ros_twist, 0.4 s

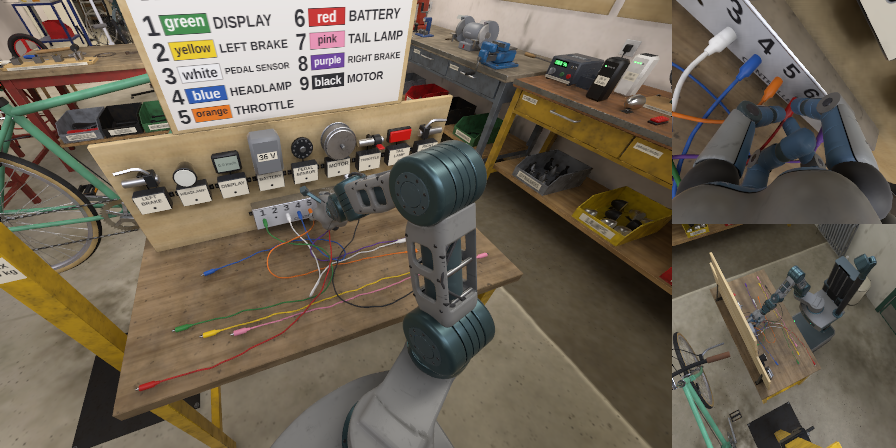R 628 -154 74, 70 -10 -71, -14 -99 0, 1, tips 0 -10 157, 26 0 159, 0 10 157, 23 0 98. Base. Head -27 43. Camera 12 125 670, 65 -34 -69, -46 -89 0

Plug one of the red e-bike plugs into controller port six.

twist: {linear: {x: 0.007, y: 0.000, z: -0.001}, angular: {x: 0.00, y: 0.00, z: 0.00}}
gripper: {position: 0.000}
thumb: {thumb_x: 0.000, thumb_y: 0.000, thumb_z: 0.000}
index: {index_x: -0.004, index_y: 0.000, index_z: -0.001}
middle: {middle_x: 0.000, middle_y: 0.000, middle_z: 0.000}
ring: {ring_x: 0.000, ring_y: 0.000, ring_z: 0.000}
cmd_vel: {linear: {x: 0.000, y: 0.000}, angular: {z: 0.000}}
head: {pan: 0.00, tilt: 0.00}
